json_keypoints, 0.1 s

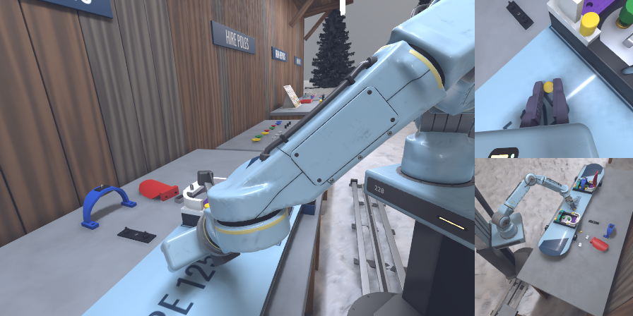R 693 62 58, 26 -69 -68, -94 -34 -1, 16. Base. Camera 715 425 325, -25 -92 -30, -96 28 -7
{"arm": {"points": [662.6, 145.2, 139.4, 710.1, 68.4, 58.4, 676.7, 56.3, 58.1]}, "base": [0.0, 0.0, 0.000]}

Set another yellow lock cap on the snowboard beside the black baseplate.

{"arm": {"points": [663.1, 144.6, 135.2, 715.0, 70.1, 53.4, 672.0, 54.5, 53.2]}}
